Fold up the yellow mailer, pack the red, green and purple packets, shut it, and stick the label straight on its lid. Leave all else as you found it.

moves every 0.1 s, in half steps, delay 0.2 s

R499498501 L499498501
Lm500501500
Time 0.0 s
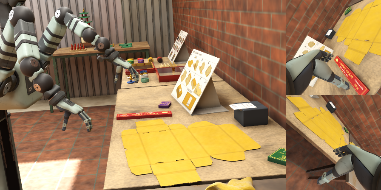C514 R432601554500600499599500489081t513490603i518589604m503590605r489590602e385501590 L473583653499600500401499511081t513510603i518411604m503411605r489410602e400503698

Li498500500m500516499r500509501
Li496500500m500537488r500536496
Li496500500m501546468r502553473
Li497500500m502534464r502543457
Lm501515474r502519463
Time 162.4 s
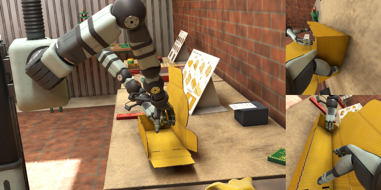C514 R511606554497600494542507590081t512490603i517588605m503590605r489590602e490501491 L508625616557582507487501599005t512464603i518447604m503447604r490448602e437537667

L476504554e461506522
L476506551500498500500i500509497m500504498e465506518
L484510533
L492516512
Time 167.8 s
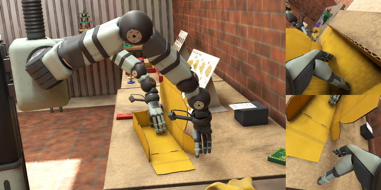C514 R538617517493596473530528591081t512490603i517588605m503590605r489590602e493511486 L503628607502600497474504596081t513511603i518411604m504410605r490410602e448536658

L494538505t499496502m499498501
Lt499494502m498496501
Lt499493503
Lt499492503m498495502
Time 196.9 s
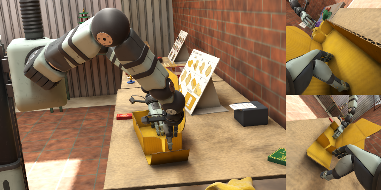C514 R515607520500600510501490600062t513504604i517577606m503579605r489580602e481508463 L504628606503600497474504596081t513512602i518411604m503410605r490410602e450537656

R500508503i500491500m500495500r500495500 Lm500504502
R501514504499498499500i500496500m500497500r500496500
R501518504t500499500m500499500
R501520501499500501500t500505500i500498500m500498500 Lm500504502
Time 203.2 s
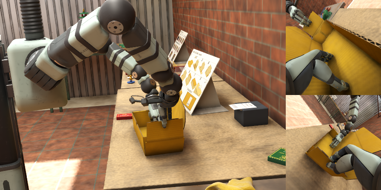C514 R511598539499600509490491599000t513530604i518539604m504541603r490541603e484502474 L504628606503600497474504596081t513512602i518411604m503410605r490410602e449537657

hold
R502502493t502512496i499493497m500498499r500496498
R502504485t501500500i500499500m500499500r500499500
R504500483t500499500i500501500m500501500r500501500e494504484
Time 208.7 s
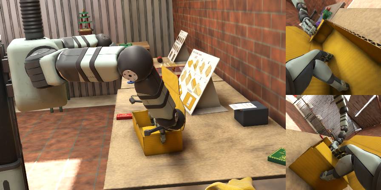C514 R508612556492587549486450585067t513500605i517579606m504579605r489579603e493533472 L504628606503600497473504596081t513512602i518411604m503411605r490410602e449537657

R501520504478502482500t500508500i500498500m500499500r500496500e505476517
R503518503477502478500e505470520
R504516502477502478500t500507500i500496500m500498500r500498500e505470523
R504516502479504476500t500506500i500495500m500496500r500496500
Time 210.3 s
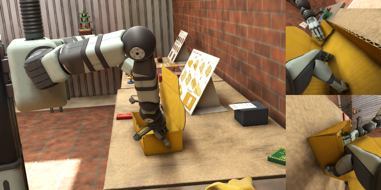C514 R514622554548587509483499598032t513520604i518565605m503564605r490562602e496522485 L504628606503600497473504596081t512511601i518411604m503410606r490410602e449537657

R506500495500500497500t500510497i500489498m500495499r500497500
R504500496t499509498i500488498m500495499
R504498496t499510498i500487498m500494499r500498500
Rt499510497i499486497m500493498r500498500
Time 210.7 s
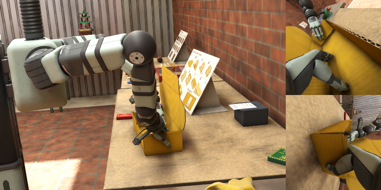C514 R514622553556582511482499598024t514525603i517563605m503560605r490558602e496524483 L504628606503600497473504596081t512512602i518411604m503410605r490410602e449537657

R503500497t499512496i499485497m500493498r500498500
Rt499513496i499485497m500492498r500497500 Lt498492502
Rt499514495i500484496m500492498
Rt499515495i500484496m500492498r500496499
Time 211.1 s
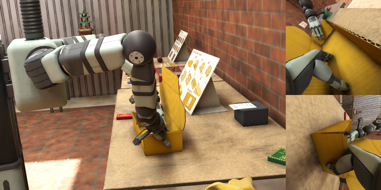C514 R515622552556582511482499598020t514527603i518561605m503559605r490556602e496524483 L504628606503600497473503596081t512512602i518411604m503410605r490410602e450537656

Rt500517494i499484495m501491497r500496499
Rt500517493i499483495r500496499 Lt498492501
Rt500518493m500491497
Rt500519492i499483495m500491497r501496499
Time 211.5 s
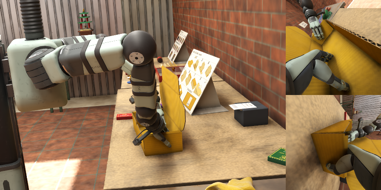C514 R515622552556582511482499598017t514528603i518559605m503557605r489554602e496524483 L504628606503600497473504596081t513512602i518411604m503411605r490410602e450537656

Rt500520492m500490497r501496499 Lm501505502
Rt501522491i499482494m500490496r501495498 Lt497493501
Lm501506502
Rt501524489i500482493m500489495
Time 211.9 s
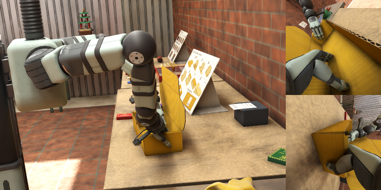C514 R515622552556582511482499598014t513529603i517556605m504555605r490553602e496524483 L504628606503600497473503596081t513511602i518411604m503410605r490410602e450537656

hold
Rt502525488i500481493m501489495
hold
hold
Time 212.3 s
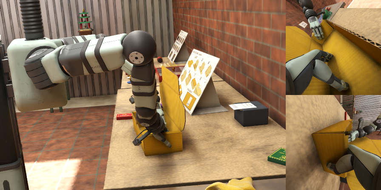C514 R515622552556582510482500598012t513530603i518555605m503554605r490552602e496524483 L504628606503600497473503596081t513511602i518411604m503410605r490410602e449537657

hold
Lm501506502
hold
Lt497494501
hold
Lm501507502
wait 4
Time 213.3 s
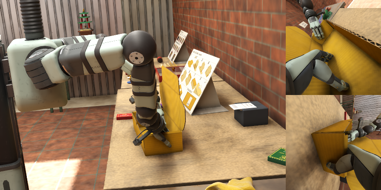C514 R515622552556582511482499598011t514530603i519554605m504553604r490552601e496524482 L504628606503600497473504596081t513512602i518411604m503410605r490410602e449537657

Lm501506501
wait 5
Rt501524489m500489495 Lm501506502
R501498501501500499500
R503502500507496499500
R503506497514492501500 Lt496493501
R503502497513492502500 Lm501506502
R504500499508494500500
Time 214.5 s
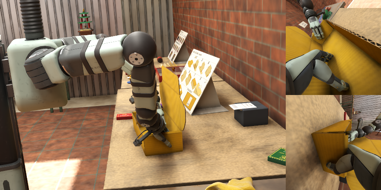C514 R515622552556582512482498598011t514530603i519554605m503552604r490551601e496525481 L504628606503600497473503596081t513512602i518411604m503410605r490410602e449537657

R503498500
hold
R503498500501500501500
hold
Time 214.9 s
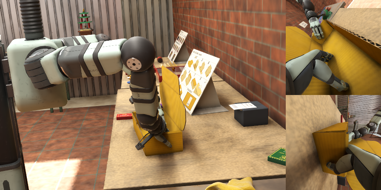C514 R515622552555581521477491597010t514530603i519553605m503552604r490552601e495528479 L504628606503600497473504596081t512512602i518411604m503410605r490410602e449537657

hold
R501500501
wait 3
R501496499503498500500 Lm502506502
R503494497
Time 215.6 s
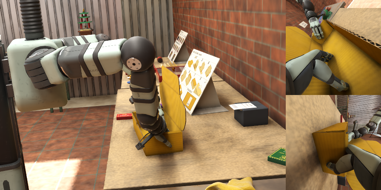C514 R515622552554581521477490597010t514530603i519553605m503552604r490552601e495528478 L504628606503600497473504596081t512512602i518411604m503410605r490410602e449537657

R504492496503498500500t500523490m501489494
R503488494506498500500
hold
R502492496
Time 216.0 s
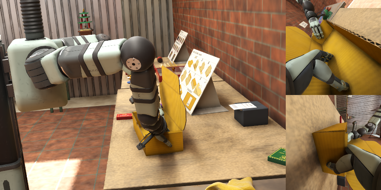C514 R515621551553581523475488596009t514531603i519553605m503552604r490552602e495527478 L504628606503600497473504596081t513511602i518411604m503410605r490410602e449537657

Lm502507502
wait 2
Lt496494500
hold
Lm502508502
Rt499519491i498484493r500495498
R500502500496504498500t498512495i498487495m501490495r500496499 Lt496494501
R500508506489508497500t498509497i498490497m501492497r500497499
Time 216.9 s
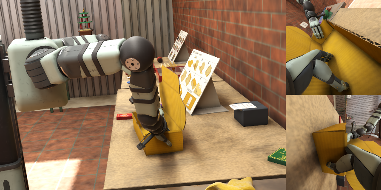C514 R515621551553581524475487596009t514531603i519553605m503553604r490552602e494527477 L504628606503600496473504596081t513511601i518411604m503409605r490410602e449537657

R500512506487510498500t498507497i498492497m501494497
R500516503487508498500t498507498i499494498m500496498 Lt496492502m502508502
R501522501489506499500t499507498i499496499m500497499r500499500e506508513 Lm502508502
R501524499492506500500t500506499i500498500m500498500e506510513
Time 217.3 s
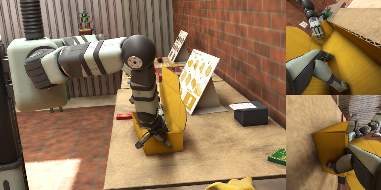C514 R515622552556581517480493598010t513529604i517552605m504552604r490551601e496526480 L504628606503600497473504596081t513512601i518411604m503410605r490410602e449537657

R501522499493504501500t502506498i500499500m500499500e505510512 L490534507
R500520497
Rm500499500 Lt497491502
R500518497t503506499i500499500
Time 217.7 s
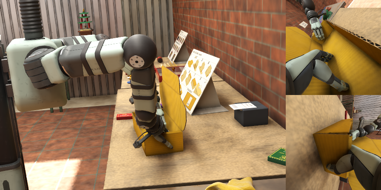C514 R515624552557581510484499599012t511527604i517552605m504551604r490551601e497527483 L504628606504600497473504596081t512512602i518411604m503411605r490410602e450537656

hold
Lm503508501
Lt497492501
Rt503507498
Rt504516495i500494498m500496499
R500516497t506527488i500488495m500493497r500498499 Lt497493501m503508502
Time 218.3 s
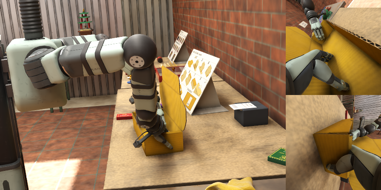C514 R515624552557582510484499599012t511527604i517552605m504551604r490551601e497527483 L504628606504600497473504596081t512512602i518411604m503410605r490410602e450537656

R500514497500500500500t506529485i500487494m500493496r500497499
R500514497501498499500t506530485i500487495m500492496
R499512496504494499500
R500510494507492499500t506528486
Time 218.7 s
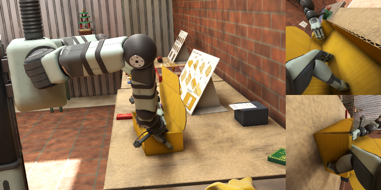C514 R516624552556582509484499599006t512530603i517549603m503549603r490549601e497527483 L504628606503600498473503596081t513511602i518411604m503410605r490410602e450537656

R500508494508492500500
R500506492508492500500t506529485
R499504493510492499500t505529485m501494497 Lt497494501m503509502
R499504493
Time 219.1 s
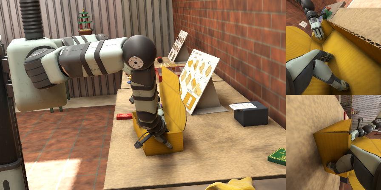C514 R516624552555582514482496598006t513530604i518548604m503548603r490549601e496527481 L504628606503600497473503596081t513511602i518411604m503410605r490410602e450537656

R499504493507494499500
Rr500498499
Lt496494501m502509502
R499506496 Lt496494500
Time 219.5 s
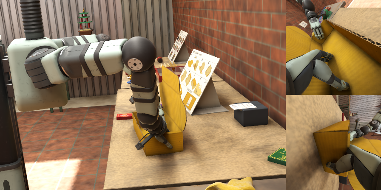C514 R516623552555582518479492598006t514530604i518548604m504549603r490549601e496528479 L504628606503600497473503596081t513511602i518411604m504410605r490410602e450537656

hold
Lt495494500
Lm502510502
Lt495494501
hold
Lt495493501
Rt503528486i499489496r500497499 Lm502510502
Lt495492502
hold
Lm502511502
Rm500494497
Rt502528485
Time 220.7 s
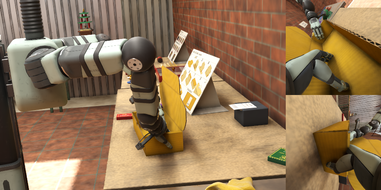C514 R516623552554582518479492598006t514530604i517548604m504549603r489549601e496528479 L504628606503600497473504596081t513512602i518411604m503410605r490410602e450537656

Rr501496499
Lm502510502
hold
Ri499490495 Lt495492501
Rr500496498
Rt502528486
Lt495493501
Ri501491496
hold
Lt495494500
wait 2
R499502499501498499500
R497498500500498497500
R499496501503496497500 Lm502510501
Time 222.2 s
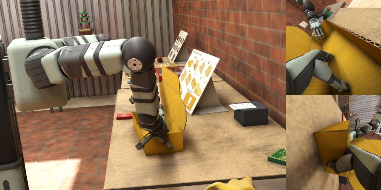C514 R516623552555582518479492598005t513530604i518548604m504549603r490549601e496528479 L504628606503600497473504596081t513511602i518411604m503410605r490410602e449537657

R499492501507494499500i499490496 Lt495493501
hold
R499492501 Lt495492501
Rr501495498 Lm502510502
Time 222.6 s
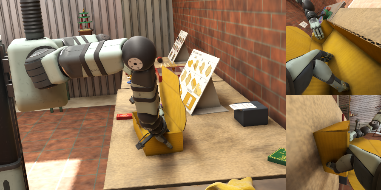C514 R516623552554582518478493597005t514531604i518548604m504549603r490549601e495527479 L504628606503600497473504596081t513512601i518411604m504410605r490410602e449537657

Rt501527485 Lt494491502
hold
Ri500491496
Rt500527486m500494498 Lm502510503
hold
R499498501
R497502503500500497500 Lm502509502
R497508503496504498500m500494497
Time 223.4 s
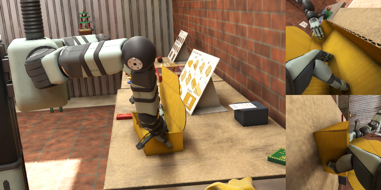C514 R516623552555582519478492597005t514531604i518548604m504549604r491549601e495527479 L504628606503600497473504596081t513512602i518411604m504411605r490410602e449537657

R498514504493506498500i499491497
R498518504490506498500i499492497 Lm502509502
R498524504487506498500
R498528504490506498500 Lt495492501
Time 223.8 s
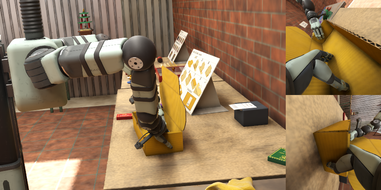C514 R516623551555582515481495598004t513531603i518547603m503548603r491548601e496527481 L504628606503600497473504596081t512512602i518411604m503411605r490410602e449537657

R499530501493504498500t505528485i499489495r499499500
R499532501493502498500
R499534501 L491536508t496493501
R500534500 Lm503509502
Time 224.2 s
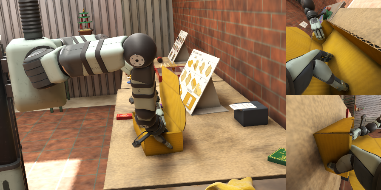C514 R515624552557582507486501599004t511531603i517546603m503547603r490548601e497526484 L504628606504600497473504596081t511512602i518411604m502411605r490410602e450537656

R500534500497498500500t506528485 Lt497493501
hold
Lt497494501m504508502
hold
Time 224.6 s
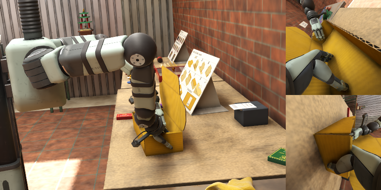C514 R515625552558582505488503599004t510530603i516546603m503547603r489548601e497526486 L504628606504600497473504596081t511512602i518411604m502411605r490410602e449538657

Lt498494501
R500532500t506525489i500492497m501497499 L491536508
R500536500t506522491i501494498m501498500 Lm504508501
R500538500t506520492i501495498
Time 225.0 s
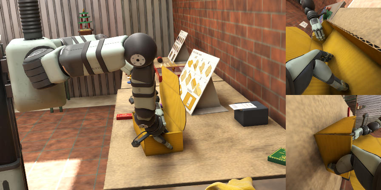C514 R515625552557582504488503599004t509530603i516546603m503547603r489548601e497526486 L504628606504600497473504596081t512512602i518411604m503411606r490410602e449538657

Rt506519493i500496499m500499500
R501538499t506518494i500497499r500500501 Lt499494501
Rt505517494i500498499 Lm504508502
hold
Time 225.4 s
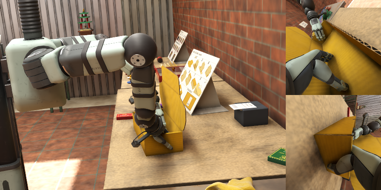C514 R515625552557582504488503599005t509529603i517546603m504547603r489547601e498526486 L504628606504600497473504596081t511512602i518411604m503411605r490410602e450538656

Rt506517494m499500500r500499500
Lm503508502
Rt506516495i500499500r500499500 Lt499495501
Rr500499500 Lm503507502
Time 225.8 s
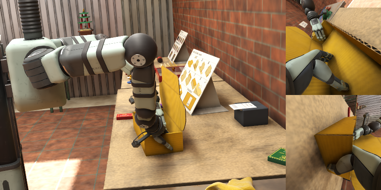C514 R515626552556582504488503599005t509528603i517546603m504547603r489547602e498526486 L504628606504600497473504596081t512511602i518411604m504411605r490410602e450537656

Rm501500500
Rr500498499 Lt500494501
hold
Lm502507501
Lt500495501
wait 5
Lm502506502
Lt501495501m501506502
hold
hold
Lt501495501
hold
hold
hold
hold
Lt502495501
hold
hold
Lm501506502
hold
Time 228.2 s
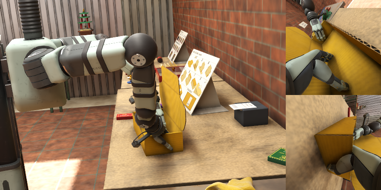C514 R515626552556583504488503599006t509528604i517546603m504547603r489546601e498526486 L504628606504600497474504596081t512511602i518411604m503410605r490410602e450537656

hold
R503524497t504513496
R504514496502494496500t502505499r500499500
R506506497504494496500t500499500i500500499r500501500 Lt502495501
R506500497504494496500i500501500m500501500 Lt502495501
R504492496506494497500t499499500
R504482496i500502500m500502500r500502500 Lm500506502
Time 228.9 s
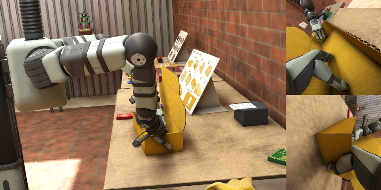C514 R515625552556582506486503599007t510526604i518546603m504547603r489546602e497526486 L504628606504600497474504596081t513511602i518411604m504410605r490410602e450537656

R501458499503498500500t499497500i500503500m500503500r500503500
R500434500t501494500i500508501m500508501r500508500
R499422501t502495500i500511501m500508501r500510500e473438476 Lt500495501
R501424499501500501500t503497500i500507501 Lm499505501
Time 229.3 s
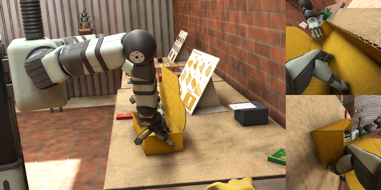C514 R516620552557582509483500599012t509525604i518549603m504549604r489549602e496522483 L504628606503600497474504596081t514511602i518411604m505411605r490410602e450537656

R506440486509502510500i500503501m500503501
R508456474519504521500m500502501 Lt500495501m499505501
R510466467524506524500
R512468465523506522500 L490534507m499505502
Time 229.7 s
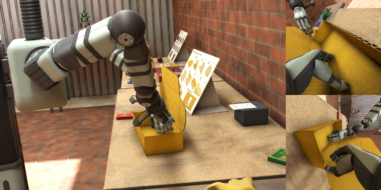C514 R516603550554583512484496599025t511521604i518558605m504557605r489559602e489510475 L504628606503600497474504597081t513511602i518411604m504411605r490410602e450537656

R512468465523506522500
R510466467524506524500
R510466467524504524500
R510468467524504524500t501500500 Lt500495501m499505502
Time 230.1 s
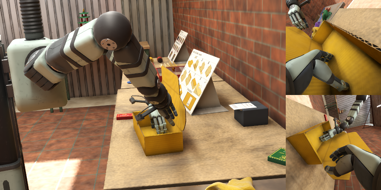C514 R518596543540588525491476597026t512520604i518558605m504558605r489559602e481511461 L504628606503600497474504597081t513512602i518411604m504411605r490410602e450537656

R509468468523506522500
R510468467523506522500 Lm498504502
R510468467524506524500
R514470468521504524500
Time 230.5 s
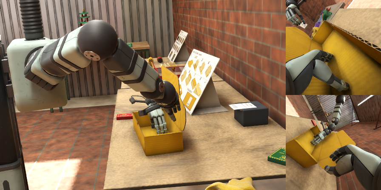C514 R519588535525588541501458591026t512520604i518558605m504559605r489559602e473515451 L504628606503600497474504597081t513512602i518411604m504411605r490410602e450537656

R538476479517504519500
R564484493512504513500 Lm499504501
R585496507507502507500
R586506517
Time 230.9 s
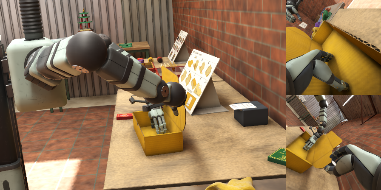C514 R522582529513584553511446583026t513520604i518558605m504559605r489559602e469520446 L504628606503600497474504597081t512511602i518411604m503411605r490410602e450537656

R548530527
R505552536
R485562537 Lm498503502
R480560534
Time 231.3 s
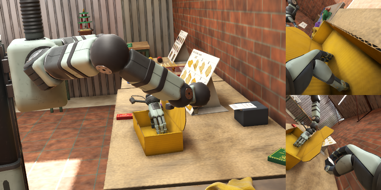C514 R539583532510582557515443581026t513520604i518558605m504559605r489559602e480524456 L504628606503600497474504597081t513512602i518411604m504411605r490410602e450537656

R469544523
R456524510501498499500
R449512506506496497500 L490534507m499503501
R447506507509494498500e483512478
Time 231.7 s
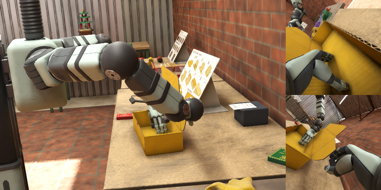C514 R535594538510582557515443581026t513520604i518558605m504559605r489559602e484528459 L504628606503600497474504597081t513512602i518411604m503411605r490410602e450537656

R450504516508492500500i500501500
R453502529508492500500
R457502539510492499500
R462502545509494498500i501503501 Lm499502502
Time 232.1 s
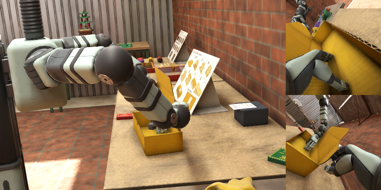C514 R523597539509578561511438578025t513520604i517557605m504559605r489559602e481530455 L504628606503600497474504597081t513512602i518411604m503411605r490410602e450537656

R468502548504502499500
R472500552503512500500i501503501
R478500553500516500500
R484500554500518500500i500500499m500502500
